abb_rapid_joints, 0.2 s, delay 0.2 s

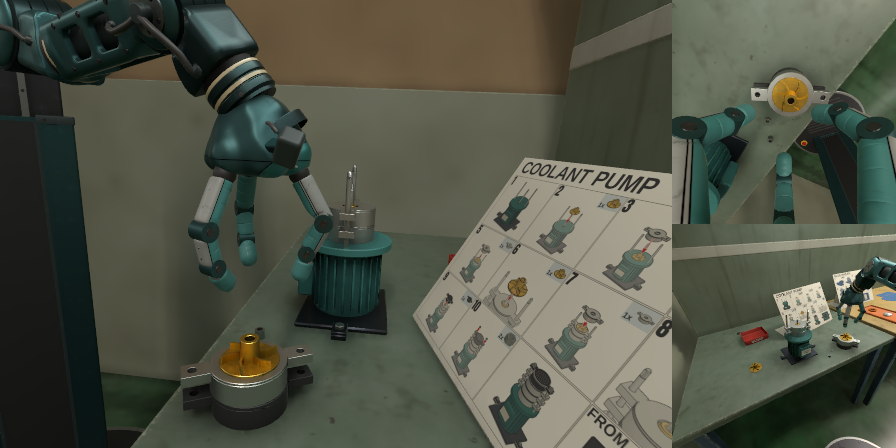R joints -14 14 84 18 -61 151, 504 139 155, 1 0 -100, -77 -64 0, 65, tips 0 -42 152, 35 20 152, -35 20 153. Torso joints 834. Base. Camera 811 -70 287, -67 70 -23, 71 70 5
MoveAbsJ [-14.3,14.0,83.5,18.3,-61.4,150.8], vmax, fine, tool0;
g_MoveTo 65.2;
Set_thumb [0.0,-41.7,152.4];
Set_index [34.8,20.1,152.3];
Set_middle [-35.3,20.4,152.7];
Set_torso [834.3];
Set_base [0.0,0.0,0.0];

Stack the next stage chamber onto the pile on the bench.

MoveAbsJ [-20.0,18.4,96.5,20.2,-80.3,151.0], vmax, fine, tool0;
g_MoveTo 89.6;
Set_thumb [0.0,-53.4,152.3];
Set_index [46.2,26.5,152.2];
Set_middle [-45.7,26.8,152.7];
Set_base [-0.1,0.0,0.0];
